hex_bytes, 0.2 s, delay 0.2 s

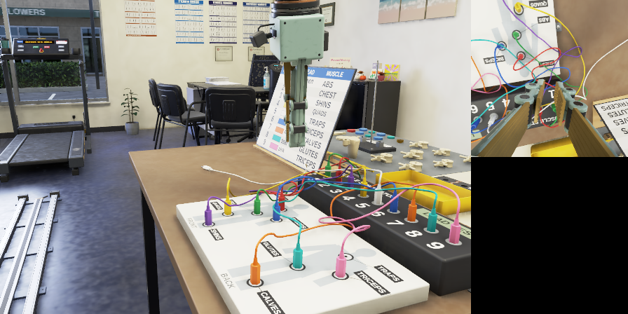R 126 162 820, 6 98 18, -8 -17 98, 21. Base. Camera 1117, 0 25 97, 100 0 0

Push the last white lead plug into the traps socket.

8F89718BE79A95B924E20800800800
